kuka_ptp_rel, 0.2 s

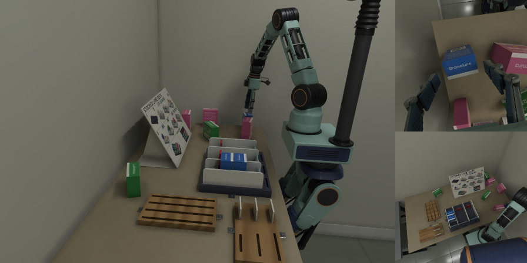R joints 55 28 -16 105 17 48 -89, 242 -435 117, 10 1 -100, -14 99 0, 92. Torso joints 392. Base. Camera 365 1211 570, 10 -93 -35, -99 -11 2

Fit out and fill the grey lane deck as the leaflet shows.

PTP_REL {A1 0.75, A2 2.01, A3 0.82, A4 0.96, A5 1.01, A6 -2.90, A7 -1.14}
